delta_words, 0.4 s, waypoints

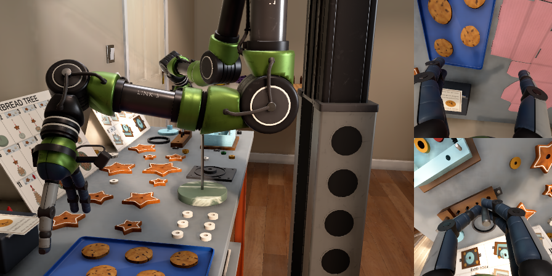R -95 340 1637, 0 100 0, -49 0 -87, 0, tips 0 -10 145, 12 6 146, -12 7 147. L -242 319 656, 0 100 0, -8 0 -100, 126, tips 0 75 145, 12 -74 147, -12 -74 147. Base. Camera 1302, 0 25 97, 100 -1 0

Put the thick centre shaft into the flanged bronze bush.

R right 140 up 8 away 37 tipnear 2 tipleft 1t500505498i500496498m500494498 L right 0m500500500 B500500500
